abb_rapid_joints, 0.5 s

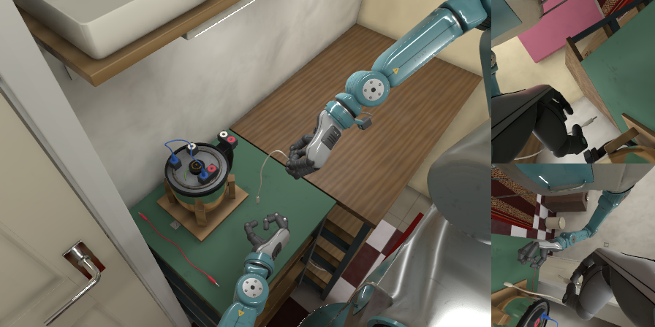R joints 147 33 -133 127 -18 6 74, 422 -5 301, 62 36 -70, -50 87 0, 0, tips 18 36 106, 19 53 108, 7 45 62. L joints 54 57 -86 126 -40 -9 12, 433 55 125, 88 -42 -24, 43 90 0, 14, tips 17 -27 106, 17 -67 108, 7 -44 74. Torso joints 292. Base. Camera 180 386 911, 40 -44 -80, -73 -68 0
T_ROB_R: MoveAbsJ [146.6,32.9,-132.6,127.5,-17.8,5.6,73.7], vmax, fine, tool0;
T_ROB_R: g_MoveTo 0.0;
T_ROB_R: Set_thumb [18.3,36.3,105.9];
T_ROB_R: Set_index [19.0,53.4,107.9];
T_ROB_R: Set_middle [6.8,45.1,62.3];
T_ROB_L: MoveAbsJ [54.0,57.0,-85.5,126.0,-40.2,-8.8,11.7], vmax, fine, tool0;
T_ROB_L: g_MoveTo 13.6;
T_ROB_L: Set_thumb [17.4,-26.8,106.1];
T_ROB_L: Set_index [17.5,-67.0,107.7];
T_ROB_L: Set_middle [6.5,-43.8,74.2];
Set_torso [291.5];
Set_base [0.0,0.0,0.0];

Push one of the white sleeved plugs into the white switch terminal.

T_ROB_R: g_MoveTo 0.4;
T_ROB_R: Set_thumb [19.3,47.4,100.7];
T_ROB_R: Set_index [21.8,40.5,98.1];
T_ROB_R: Set_middle [6.8,45.0,62.4];
T_ROB_L: MoveAbsJ [57.4,51.3,-87.8,121.5,-37.8,-10.1,11.1], vmax, fine, tool0;
T_ROB_L: g_MoveTo 13.5;
T_ROB_L: Set_thumb [17.4,-26.6,106.2];
T_ROB_L: Set_index [17.5,-67.1,107.6];
T_ROB_L: Set_middle [6.5,-43.8,74.4];
Set_base [0.0,0.1,0.0];
